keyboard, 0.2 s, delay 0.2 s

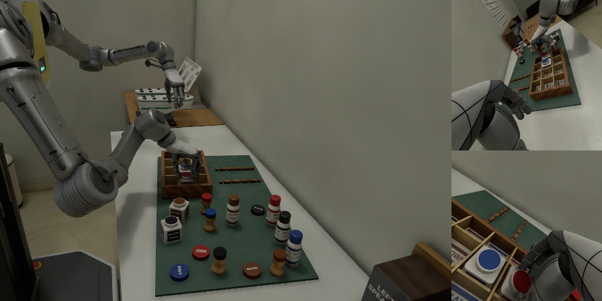R -97 551 948, 3 100 3, 98 -4 19, 31, tips 14 24 134, 27 73 136, 6 71 135, -11 46 60. L -210 425 1369, 0 100 0, -64 0 77, 60, tips 12 -13 134, 26 -89 136, 7 -89 135, -11 -44 71. Base. Camera 636, 3 43 90, 100 -7 0

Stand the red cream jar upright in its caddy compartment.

R> r1 z15 thumb -1 -6 0 index 0 7 0 middle 0 9 0 ring 0 0 2
